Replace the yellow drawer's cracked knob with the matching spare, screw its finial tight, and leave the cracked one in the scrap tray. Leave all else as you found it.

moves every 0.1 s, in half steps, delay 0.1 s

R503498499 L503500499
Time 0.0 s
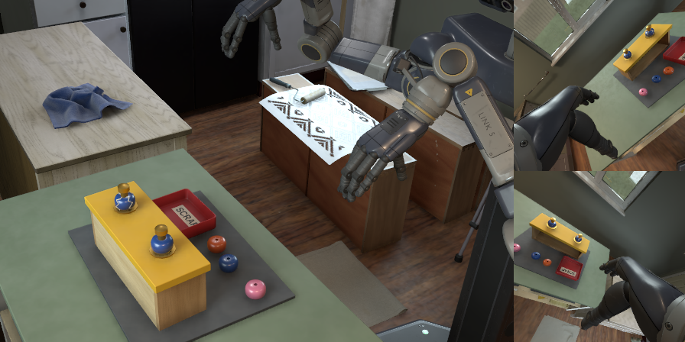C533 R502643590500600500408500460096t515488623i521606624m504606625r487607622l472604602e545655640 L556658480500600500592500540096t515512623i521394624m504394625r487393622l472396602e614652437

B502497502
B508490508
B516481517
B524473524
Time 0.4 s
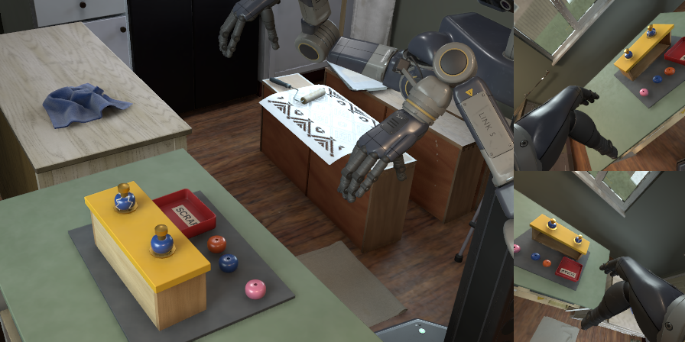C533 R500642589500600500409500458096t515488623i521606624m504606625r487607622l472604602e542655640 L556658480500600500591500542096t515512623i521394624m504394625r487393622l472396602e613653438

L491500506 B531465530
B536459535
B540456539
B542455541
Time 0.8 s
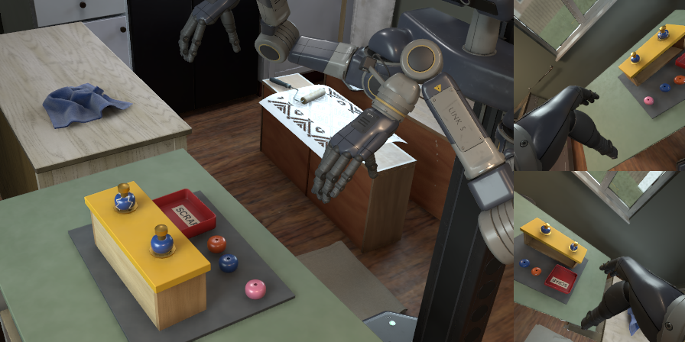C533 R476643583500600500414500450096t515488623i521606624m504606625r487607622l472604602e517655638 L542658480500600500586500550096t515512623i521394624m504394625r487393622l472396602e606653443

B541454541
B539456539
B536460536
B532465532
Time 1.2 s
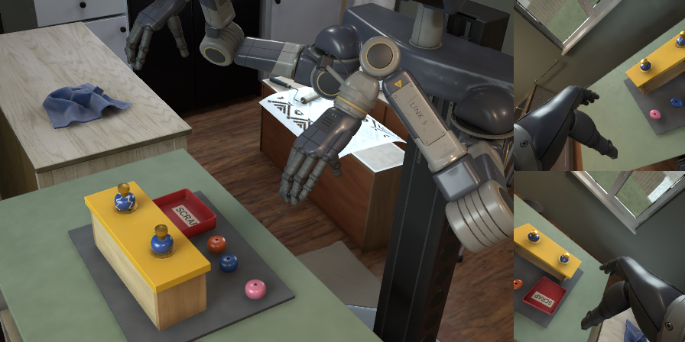C533 R449643573500600500421500439096t515488623i521606624m504606625r487607622l472604602e483655631 L528658479500600500579500561096t515512623i521394624m504394625r487393622l472396602e595652450

B525471526
B518479518
B510488510
hold
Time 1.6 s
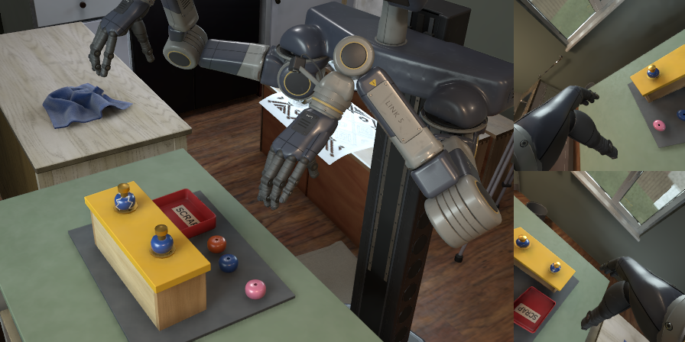C533 R434643565501600500425501434096t515488623i521606624m504606625r487607622l472604602e461655625 L519658476500600500575500566096t515512623i521394624m504394625r487393622l472396602e589652453

hold
hold
hold
hold
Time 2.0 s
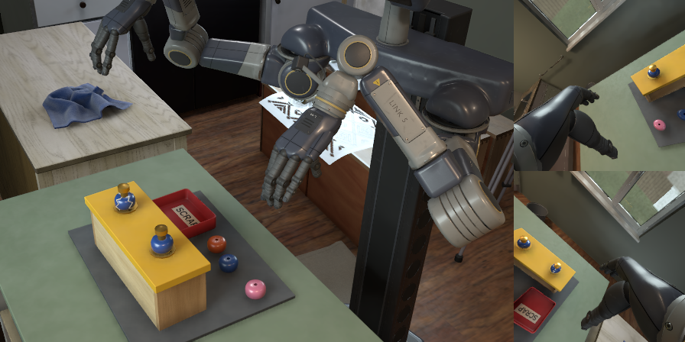C533 R436642565500600500425500433096t515488623i521606624m504606625r487607622l472604602e460655625 L521657476500600500575500567096t515512623i521394624m504394625r487393622l472396602e588652453

hold
hold
hold
hold
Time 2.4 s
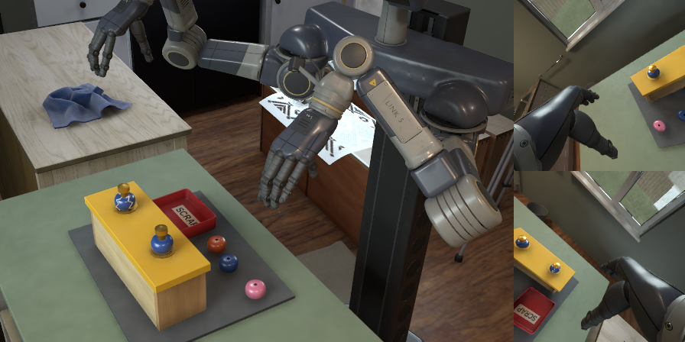C533 R434643564500600500425500433096t515488623i521606624m504606625r487607622l472604602e460655624 L520658476500600500575500567096t515512623i521394624m504394625r487393622l472396602e588652453

hold
Li501500500m501500500r500516501l500505502
Li502500500r500543492l502529507
Li502500500m502500500r502562465l506558491
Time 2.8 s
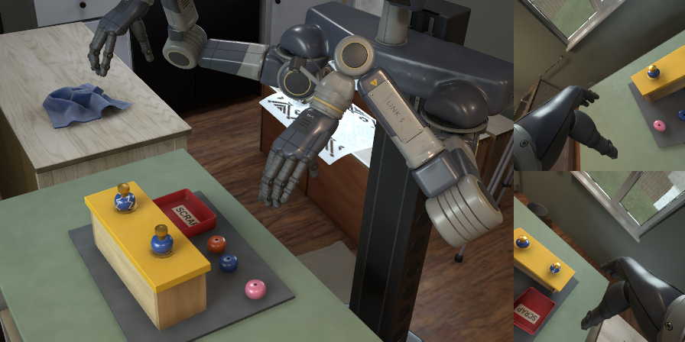C533 R434643564500600500425500433096t515488623i521606624m504606625r487607622l472604602e460655625 L520658476500600500575500567096t515512623i522395624m504394625r487403623l472399604e588652453

Lr503548448l507559463
Ll505533455
Ll501507466
Ll500500489
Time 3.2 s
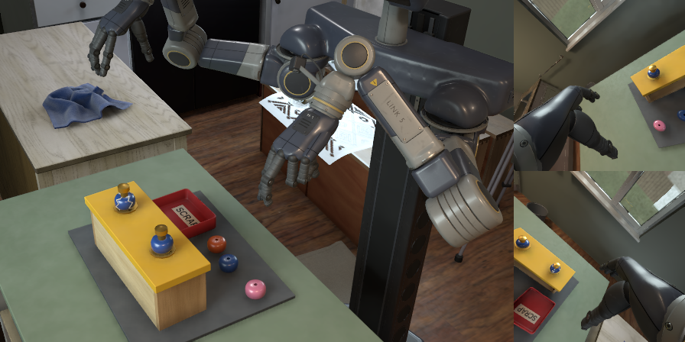C533 R435643564500600500425500433096t515488623i521606624m504606625r487607622l472604602e460655624 L520658476500600500575500567096t515512623i523394624m506394625r490460572l479462568e588652453

Lr500500495l500500495
Ri499500500m500496500
Ri497500500m500476497r500484501l500495502
Ri496500500m501449480r500456492l502471507
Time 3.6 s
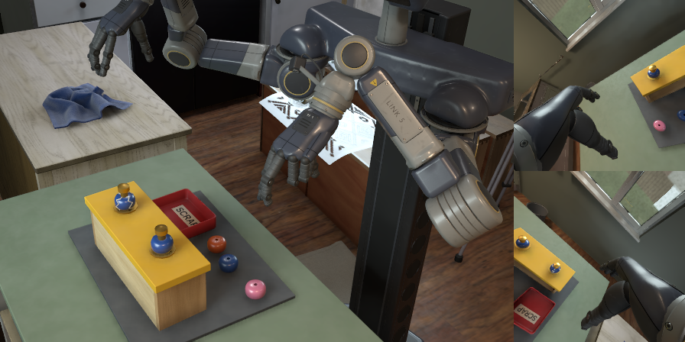C533 R434643564500600500425500433096t515488623i521606624m504604625r487606622l472604602e460655624 L520658476500600500575500567096t515512623i523394624m506394625r490460566l478461560e588652453

Ri495500500m502445456r502438465l506442491
Rm502465456r503452448l507441463
Rm501488473r502478457l505467455
Rm501497492l501493466
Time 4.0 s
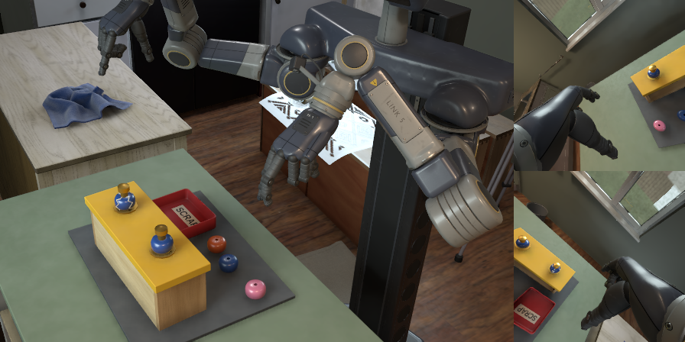C533 R434643564500600500425500434072t515488623i515605624m506545581r490540580l479539583e460655625 L520658476500600500575500567096t515512623i523394624m506394625r490460566l478461560e588652453

Rm500499495r500500495l500500489
Rr500500498l501500496
Rr500500498l500500498
R503502497500502500500t500506502i500488502r500501497 L498500501500502500500t500494501i501510501m500507500
